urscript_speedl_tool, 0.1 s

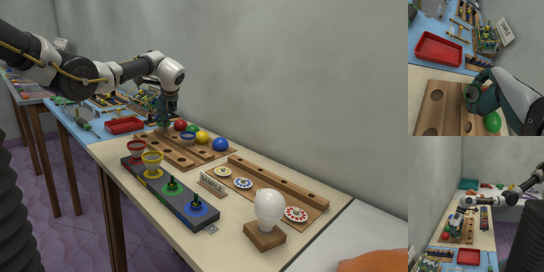R -140 316 877, -1 100 0, -26 0 96, 50, tips 15 13 124, 24 78 125, 6 78 125, -10 41 65, -21 39 59. Base. Camera 372, 2 39 92, 100 -4 0

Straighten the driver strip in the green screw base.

speedl(in_tool([0.000, -0.002, -0.030, 0.00, 0.00, 0.00]), a=5)
rq_move(165)
set_thumb([0.000, 0.000, 0.000])
set_index([0.000, 0.000, 0.000])
set_middle([0.000, -0.009, 0.000])
set_ring([0.000, 0.000, -0.012])
set_little([0.002, 0.003, -0.016])
set_base([0.000, 0.000, 0.00])
